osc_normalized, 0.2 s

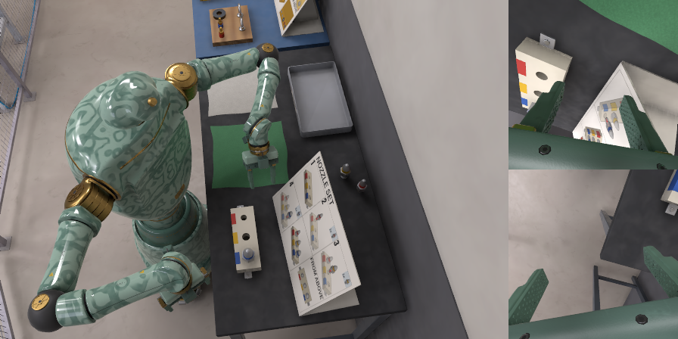R 415 -313 215, -1 0 -100, 43 90 0, 110. L 412 138 99, 28 -42 -87, 72 69 -10, 64. Base. Camera 756 -468 1402, -26 42 -87, 89 46 -4

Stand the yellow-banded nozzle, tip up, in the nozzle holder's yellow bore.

[0.000, 0.000, 0.000, 0.000, 0.000, 0.000, -1.00, 0.088, 0.278, 0.010, 0.048, 0.065, 0.184, -0.17, 0.000, 0.000, 0.000]
